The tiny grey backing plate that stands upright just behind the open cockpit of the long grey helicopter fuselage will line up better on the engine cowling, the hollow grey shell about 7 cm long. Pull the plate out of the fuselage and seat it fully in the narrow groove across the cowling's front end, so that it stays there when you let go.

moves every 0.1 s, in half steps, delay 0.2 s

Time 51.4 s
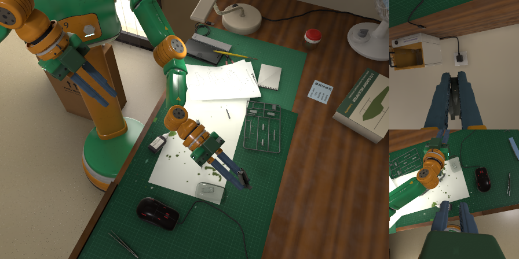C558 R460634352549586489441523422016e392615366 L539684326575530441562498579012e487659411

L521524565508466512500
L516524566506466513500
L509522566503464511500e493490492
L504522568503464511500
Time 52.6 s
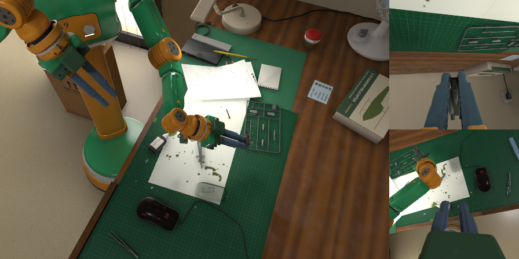C558 R460634352549586489441523422016e392615366 L542700365582556508491499600012e484660410

L459520558495462512500
L454520556495460510500
L450520550495460510500
L447520545495462510500
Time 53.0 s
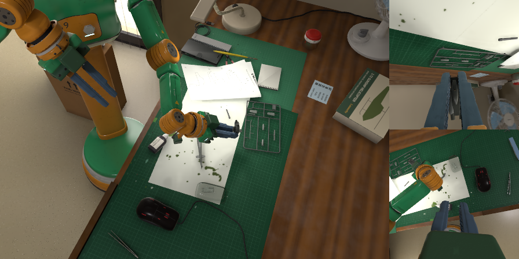C558 R460634352549586489441523422016e392615366 L535705376572563528465499593012e482661410

L446522541495462510500
L450522534491466511500
L456522528489470514500
L468526520486478517500
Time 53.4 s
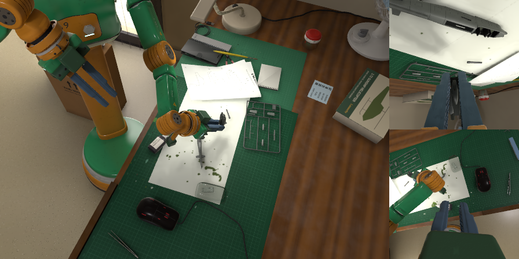C558 R460634352549586489441523422016e392615366 L524710385557570543441499580012e480662409

L479528513483486520500
L490526507481494520500
L495522506482498518500
L497514505487498512500
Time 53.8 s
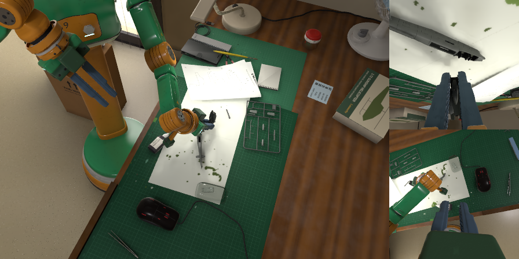C558 R460634352549586489441523422016e392615366 L518716388542581541430499572012e482666414

L499508502492500509500
L499504502
L498500501498500501500
hold
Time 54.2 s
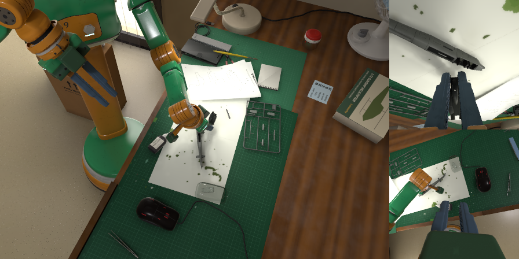C558 R460634352549586489441523422016e392615366 L518719388534587535430499572012e484668417

hold
L497502505495500504500
L497504505489500505500
L497506505488500508500
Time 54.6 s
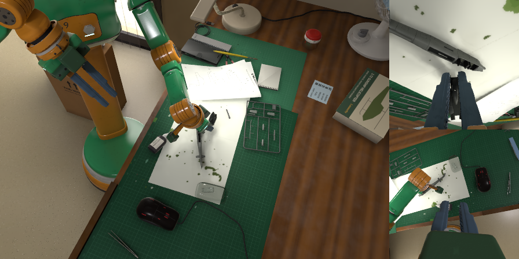C558 R460634352549586489441523422016e392615366 L518719388533588533430500571012e485669418

L497504505487500512500e516504518
L499502502486500515500
L499500502484498517500
L499498502483496520500
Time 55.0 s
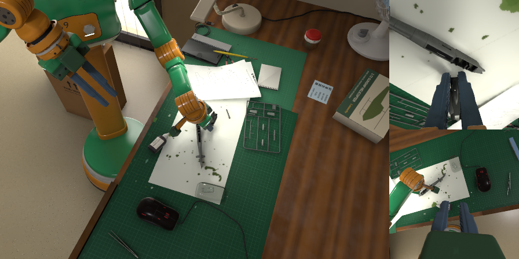C558 R460634352549586489441523422016e392615366 L518720388526594524430501571012e487671423

L501496502483494520500
L501496502480494518500
L501494504482494516500
L499496502488496510500
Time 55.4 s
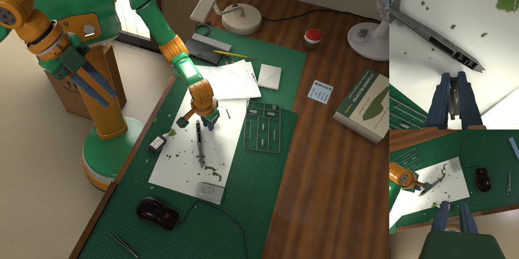C558 R460634352549586489441523422016e392615366 L519720388511599511428501569012e490671427

hold
hold
L498498501
hold
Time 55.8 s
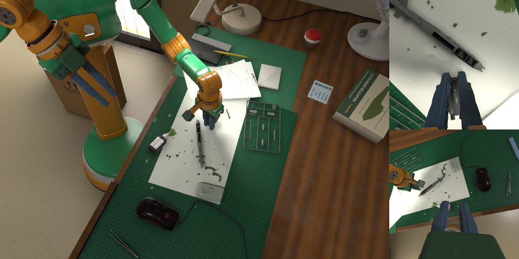C558 R460634352549586489441523422016e392615366 L519719389507600506426501568012e491672429

L499498502497500503500
L499496504490498509500
L499496504484496515500
L501494502480494516500
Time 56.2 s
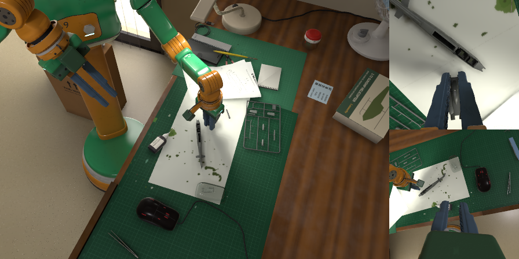C558 R460634352549586489441523422016e392615366 L519719389505600504426501567012e491672429

L501494502480494518500
L499496504480494518500
L499496504478494517500
L501496504478494517500
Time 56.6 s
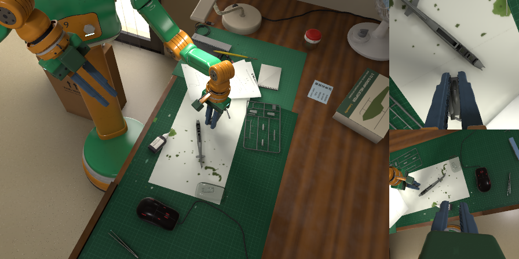C558 R460634352549586489441523422016e392615366 L520718389492599490424500565012e493672433

L501496504478494517500
L499496504478494517500
L501496504477494515500
L501496504479494515500
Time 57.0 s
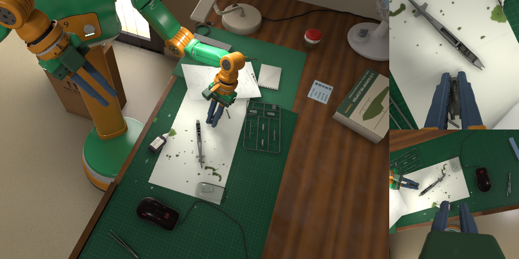C558 R460634352549586489441523422016e392615366 L521717390479593471420501561012e494674438

L499496504480494516500
L499498504478494517500
L501498504477492515500
L501498504477492513500
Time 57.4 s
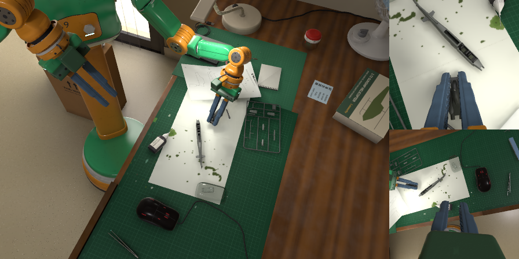C558 R460634352549586489441523422016e392615366 L521717391469584455418501557012e495674441

L499498504477494513500
L500498506477494515500
L500498506477494515500
L499498504479494513500
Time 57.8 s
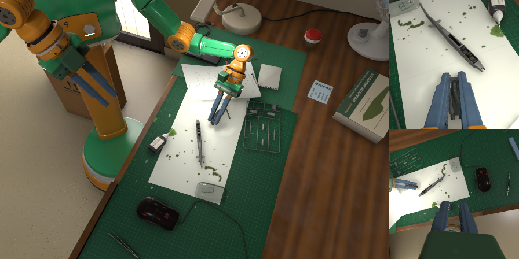C558 R460634352549586489441523422016e392615366 L522716392463571440415501553012e495674444

L499498504482494510500
L499498504485496507500
L497498503491498505500
hold
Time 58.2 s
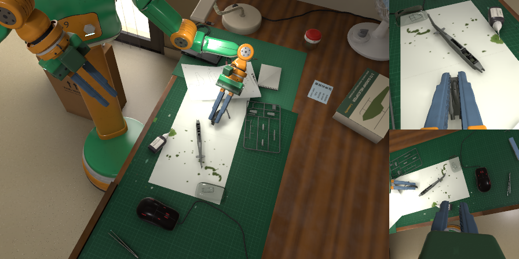C558 R460634352549586489441523422016e392615366 L523716392460558429413501550012e497673446

hold
hold
hold
hold
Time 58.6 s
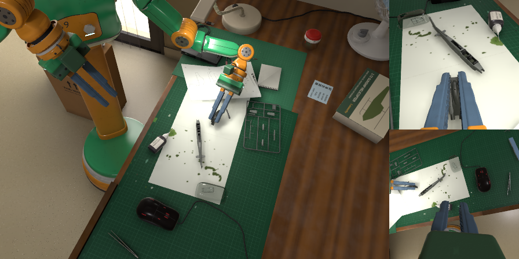C558 R460634352549586489441523422016e392615366 L523716392460557428413501549012e497673446

L498500501498500501500
L498502501
L498502501
L496502501
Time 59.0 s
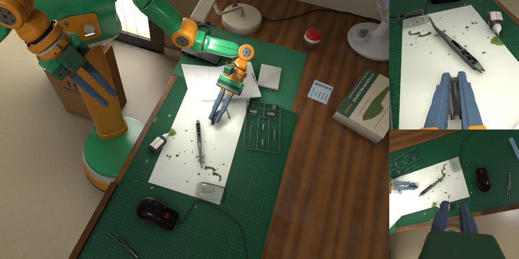C558 R460634352549586489441523422016e392615366 L523716392460556428413501549012e498672446

hold
hold
hold
hold
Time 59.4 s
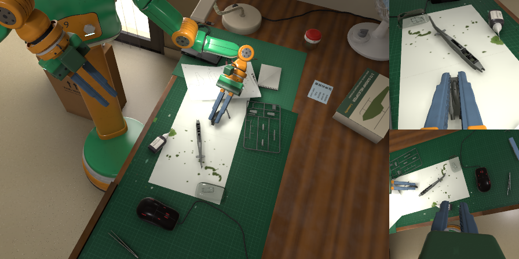C558 R460634352549586489441523422016e392615366 L523717392460556428413501549012e498672446

L498498501498500501528
hold
L496500501500500500500
L496498501
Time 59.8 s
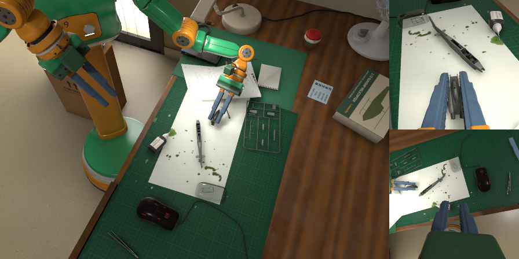C558 R460634352549586489441523422016e392615366 L523717392460555427413501549037e498672446

L496498501
hold
hold
hold
hold
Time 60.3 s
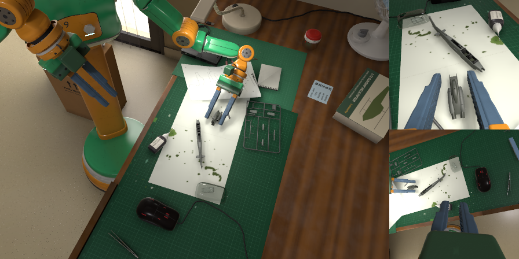C558 R460634352549586489441523422016e392615366 L523717392460556428413501549040e498672446

L498492501
L496484499
L494474495504500499500
L490470488509500495500
L485472477516500491500e486514496
L478476467521500487500e488510495
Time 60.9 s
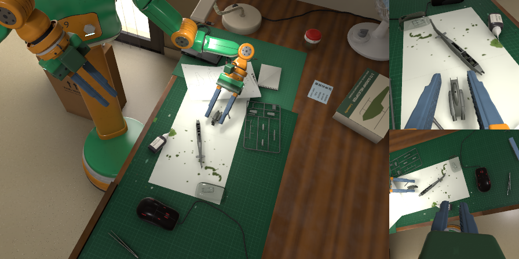C558 R460634352549586489441523422016e392615366 L523713392460558429413501549040e496674446

L473480458527500486500e495504489
L469484453531500484500e499496477
L470488455530500483500
L476488461526500484500
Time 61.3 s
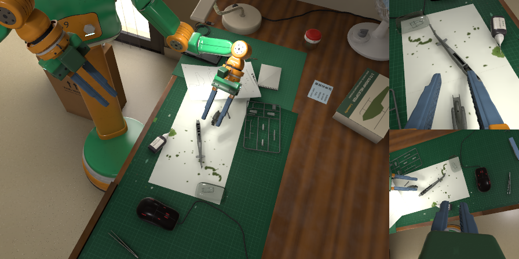C558 R460634352549586489441523422016e392615366 L518709384467574441413500549040e494675443

L481488472519500488500
L488492483510500493500
L493496492
L496498499500500500500
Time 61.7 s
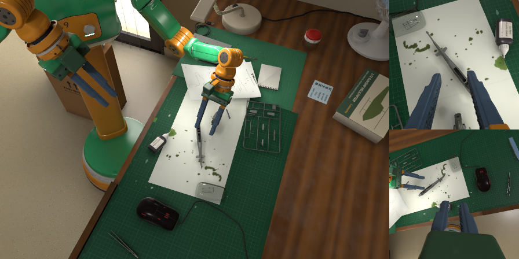C558 R460634352549586489441523422016e392615366 L514707377475585455413500549040e494674437

hold
hold
hold
hold
hold
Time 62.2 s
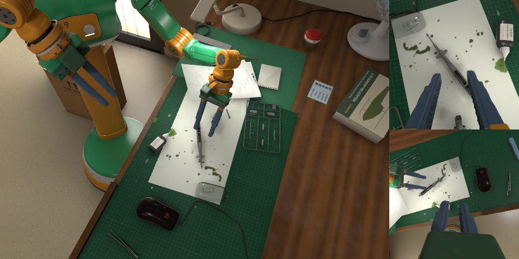C558 R460634352549586489441523422016e392615366 L513706376476586456413500549040e494673436

L496498499
hold
hold
hold
hold
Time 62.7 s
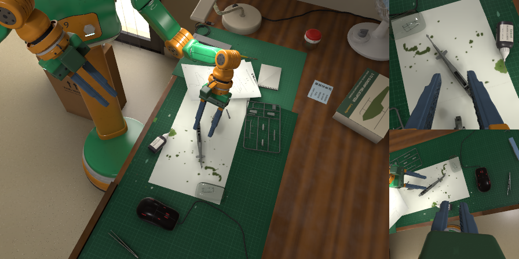C558 R460634352549586489441523422016e392615366 L513706375476586456413500549040e494673436

hold
hold
hold
hold
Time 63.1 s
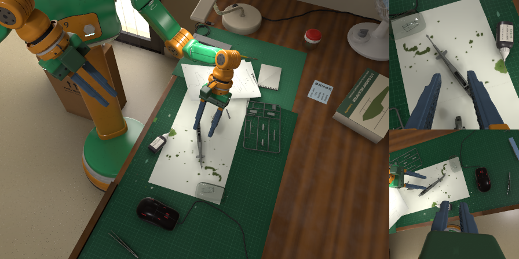C558 R460634352549586489441523422016e392615366 L513706375476586456413500549040e494673436

hold
hold
hold
hold
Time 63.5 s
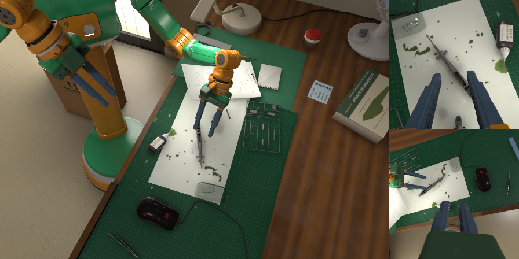C558 R460634352549586489441523422016e392615366 L513706375476586456413500549040e494673436

done
